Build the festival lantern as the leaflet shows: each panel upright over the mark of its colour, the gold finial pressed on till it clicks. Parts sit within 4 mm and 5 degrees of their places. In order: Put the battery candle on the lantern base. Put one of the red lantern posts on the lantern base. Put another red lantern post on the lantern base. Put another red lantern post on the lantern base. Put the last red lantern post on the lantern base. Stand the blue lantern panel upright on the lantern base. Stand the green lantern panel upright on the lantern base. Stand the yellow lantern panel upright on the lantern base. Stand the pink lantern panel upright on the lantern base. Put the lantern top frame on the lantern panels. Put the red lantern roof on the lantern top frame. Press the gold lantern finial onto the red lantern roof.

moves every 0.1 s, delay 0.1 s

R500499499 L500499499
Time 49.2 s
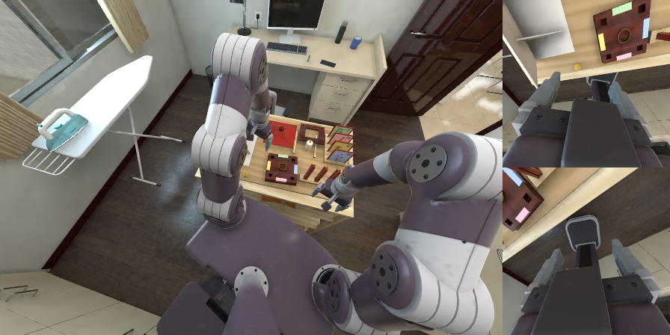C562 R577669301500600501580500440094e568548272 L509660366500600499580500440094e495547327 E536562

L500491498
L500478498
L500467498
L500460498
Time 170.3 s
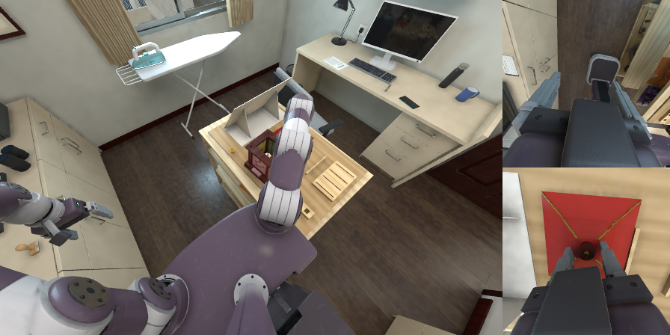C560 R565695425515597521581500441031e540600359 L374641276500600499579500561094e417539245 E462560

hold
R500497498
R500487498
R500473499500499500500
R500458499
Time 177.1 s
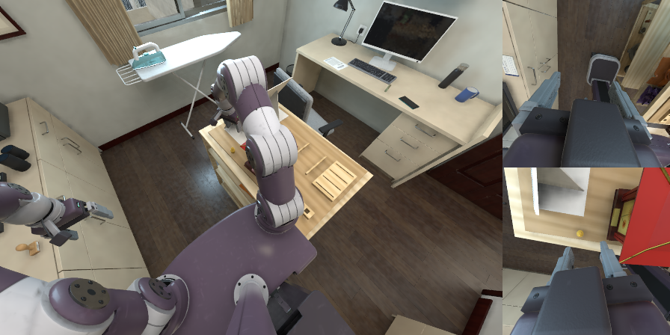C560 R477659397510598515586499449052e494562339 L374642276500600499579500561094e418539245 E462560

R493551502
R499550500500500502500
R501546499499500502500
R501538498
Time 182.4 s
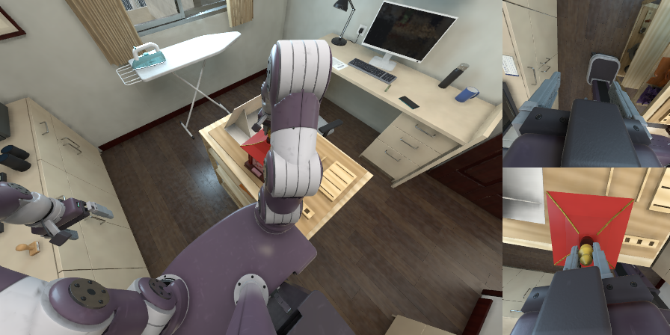C560 R522642374508599512586500449027e519540314 L374641276500600499579500561094e418539245 E462560

hold
R501500499
R501502499
R501504498
R501505498
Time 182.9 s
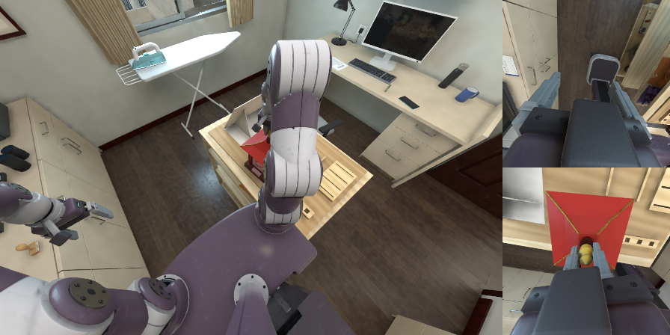C560 R522643374508599512586500449027e519540315 L374641276500600499579500561094e417539245 E462560

R501504498
R501504499
R501505499
R500505499
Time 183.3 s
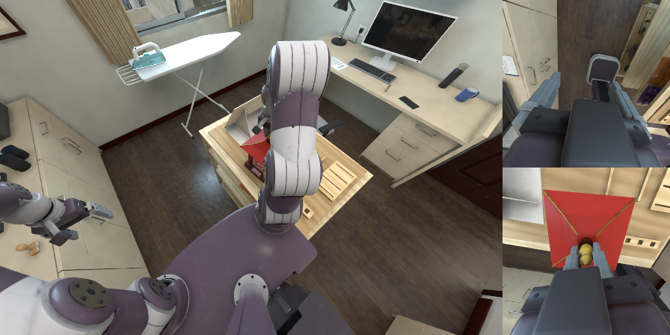C560 R522645373508599512586500449027e519541316 L374641276500600499579500561094e417539245 E462560

R500505499
R501505498
R501505498
R500506498
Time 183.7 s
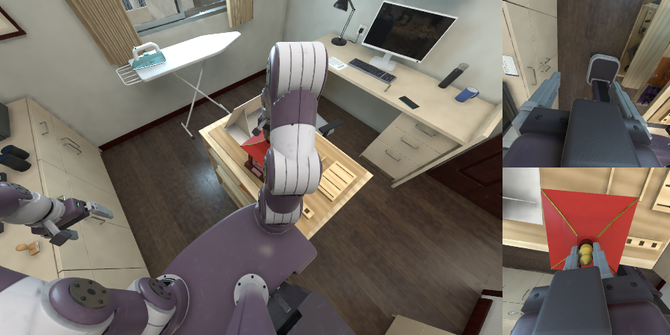C560 R522647374508599513586500449027e519542317 L374641276500600499579500561094e418539245 E462560

R501509498
R501511499
R501511498499500501500
hold
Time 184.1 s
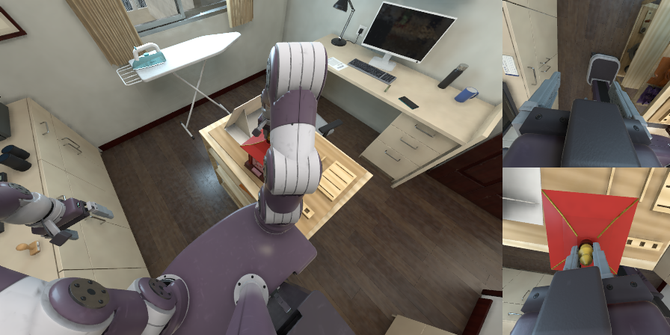C560 R522648374508599514586500449027e519542318 L374642277500600500579500561094e418539246 E462560

hold
R501506498498500500522
R501500498
R501488499
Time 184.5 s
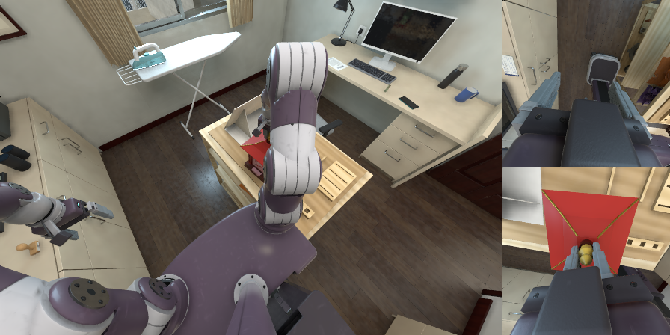C560 R522648373508599513586500449044e519542318 L374642276500600500579500561094e418539246 E462560

R501471500500501500500
R502457498500503500500
R507450496500507500500
R523458492500511500500
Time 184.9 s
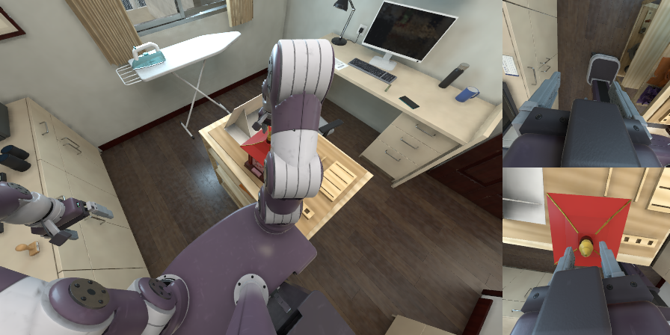C560 R523635373508599513584500446049e519537308 L374641276500600499579500561094e418539245 E462560

R540472488500514500500
R551487484499516500500
R555497483499516500500
R556501483500516500500
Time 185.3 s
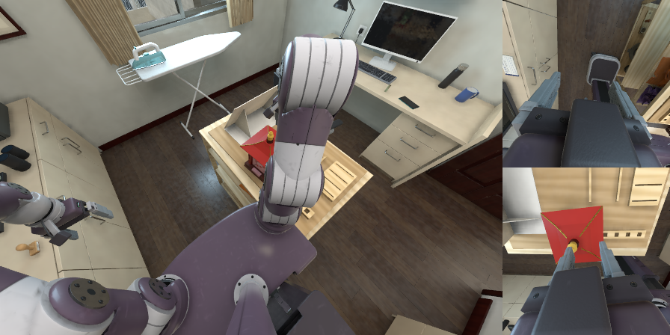C560 R540625368509599510571501430049e523535302 L374641276500600499579500561094e417539245 E462560

R554503482500516499500
R551507483500515499500
R545511485499514499500
R531514489499511498500
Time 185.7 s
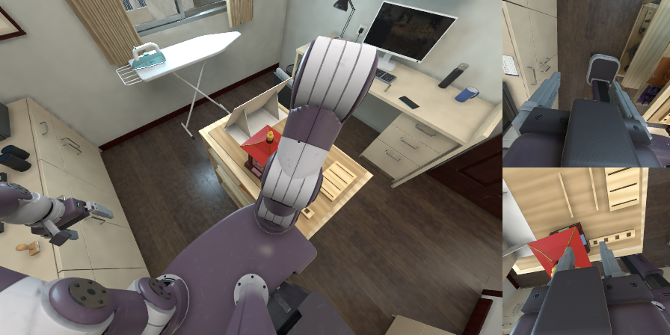C560 R562627361510599508554501416049e530536304 L374641276500600500579500561094e417539246 E462560

R517516494500508498500
R507510497
hold
hold
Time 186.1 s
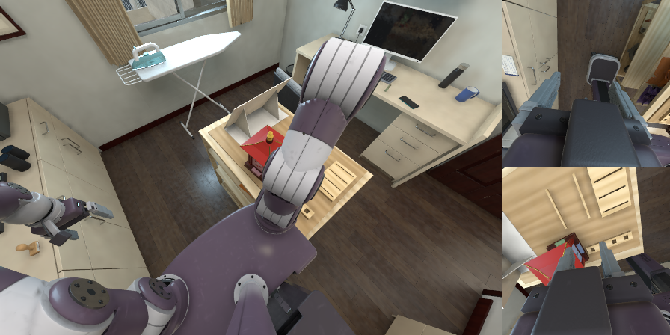C560 R569633359512599507546500411049e532537305 L374641276500600499579500561094e417539245 E462560

hold
hold
hold
hold
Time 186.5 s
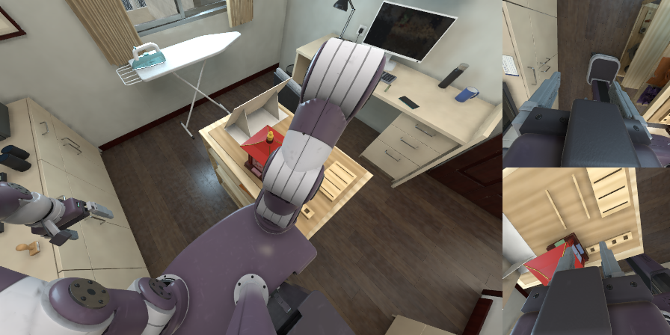C560 R569633359513599507546500411049e532537306 L374641276500600499579500561094e417539245 E462560

hold
hold
hold
hold
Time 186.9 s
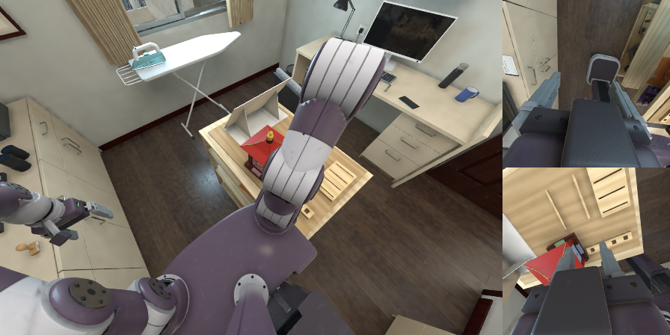C560 R569633359513599507546500411049e532537306 L374641276500600499579500561094e417539245 E462560

hold
hold
hold
hold
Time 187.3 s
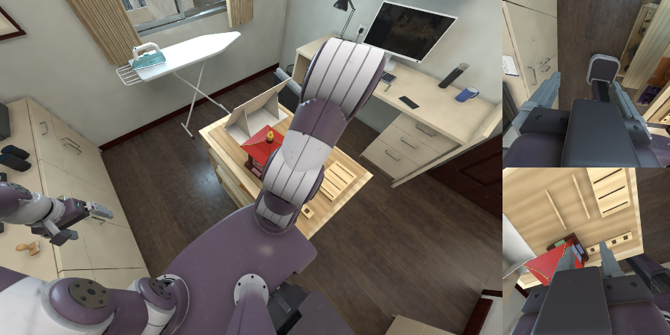C560 R569633359513599507546500411049e532537306 L374641276500600499579500561094e417539245 E462560

done
